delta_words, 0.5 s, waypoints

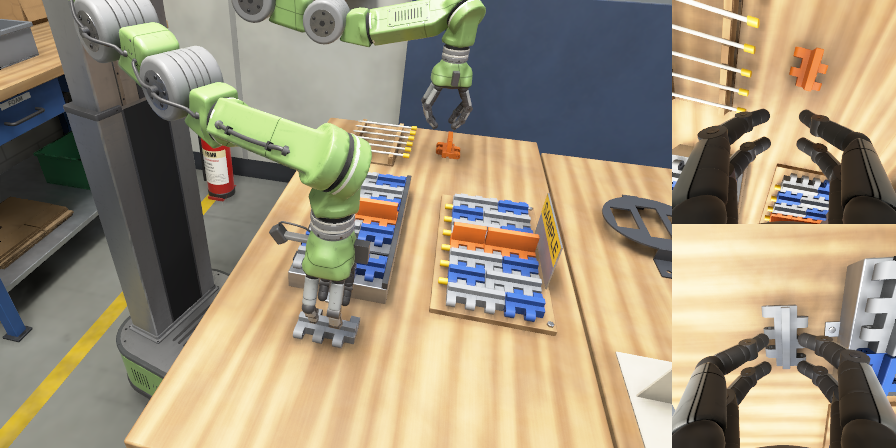R 5 526 520, 0 100 0, 25 0 97, 32, tips 19 -24 146, 18 24 146, -18 23 146, -18 -24 146. L 281 464 1107, -1 100 -1, 100 1 -1, 32, tips 19 24 147, 18 -24 146, -18 -23 146, -18 24 146. Base. Camera 1434, 2 58 82, 100 -3 0

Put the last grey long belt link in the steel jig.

R right 0 close 1i500500500m500500500r500501500 L right 44 down 37 away 61 cw 11 close 1t500499500i500500500m500501500r500500500 B500500500
